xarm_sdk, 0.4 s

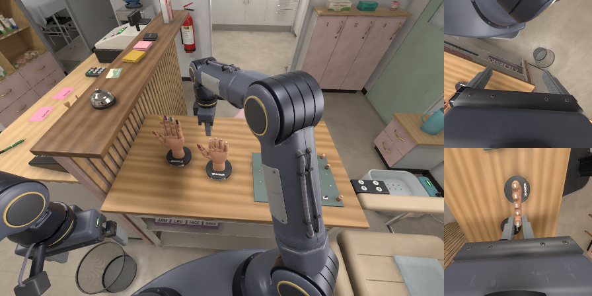R 542 -113 253, 0 0 -100, -94 35 0, 16. L 221 214 292, 0 0 -100, 0 100 0, 110. Camera 47 -20 738, 63 -18 -76, -27 -96 0
right.set_servo_cartesian([542.1, -112.8, 252.8, 179.9, -0.1, -110.5])
right.set_gripper_position(122)
left.set_servo_cartesian([220.8, 214.3, 291.6, -180.0, -0.1, -180.0])
left.set_gripper_position(850)

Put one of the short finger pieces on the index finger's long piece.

right.set_servo_cartesian([542.0, -112.7, 247.3, 179.9, -0.1, -110.5])
right.set_gripper_position(0)
left.set_servo_cartesian([221.0, 214.3, 291.5, -180.0, -0.1, -180.0])
